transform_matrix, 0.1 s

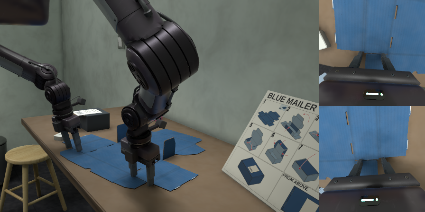R 373 -156 17, 21 9 -97, 2 -100 -9, 57. L 371 189 17, 22 -9 -97, 0 -100 9, 56. Base. Camera -223 -714 427, 74 63 -23, 65 -76 4
right matrix: 0.977 0.018 0.214 0.373 -0.001 -0.996 0.089 -0.156 0.215 -0.087 -0.973 0.017; gripper: 0.057
left matrix: 0.977 -0.004 0.215 0.371 0.015 -0.996 -0.087 0.189 0.215 0.089 -0.973 0.017; gripper: 0.056
base: 0.000 0.000 0.000

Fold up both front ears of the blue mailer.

right matrix: 0.979 0.018 0.205 0.367 -0.005 -0.994 0.110 -0.141 0.206 -0.109 -0.972 0.014; gripper: 0.056
left matrix: 0.979 -0.003 0.206 0.366 0.018 -0.995 -0.099 0.176 0.205 0.101 -0.973 0.015
